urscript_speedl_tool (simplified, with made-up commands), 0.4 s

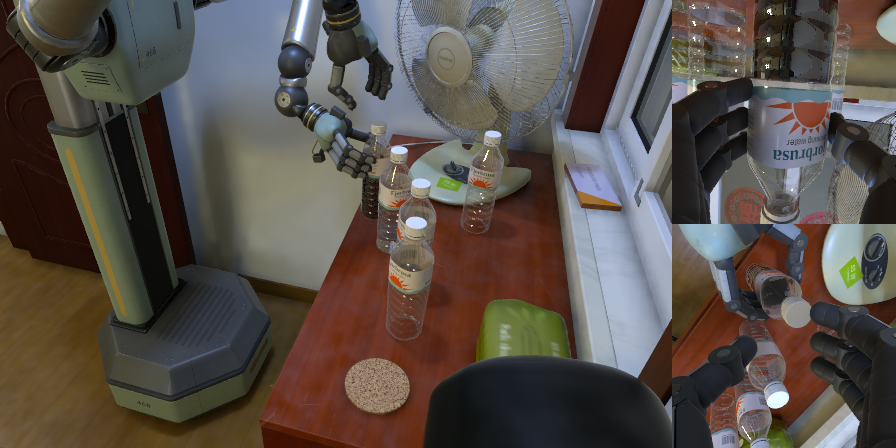R 55 355 928, 26 95 17, 82 -31 48, 39, tips 0 -29 145, 23 27 146, 0 27 146, -23 27 146. L 81 507 945, 77 37 -52, 56 0 83, 49, tips 0 36 144, 23 -29 146, 0 -30 146, -23 -29 146. Camera 1438, 0 58 81, 100 0 0

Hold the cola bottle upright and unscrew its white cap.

right: speedl(in_tool([0.008, 0.041, 0.045, 0.38, -0.06, 0.66]), a=5)
right: rq_move(177)
right: set_thumb([0.000, 0.000, 0.000])
right: set_index([0.000, 0.000, 0.000])
right: set_middle([0.000, 0.000, 0.000])
right: set_ring([0.000, 0.000, 0.000])
left: speedl(in_tool([0.000, 0.001, 0.000, 0.00, 0.00, 0.00]), a=5)
left: rq_move(186)
left: set_thumb([0.000, 0.000, 0.000])
left: set_index([0.000, 0.000, 0.000])
left: set_middle([0.000, 0.000, 0.000])
left: set_ring([0.000, 0.000, 0.000])
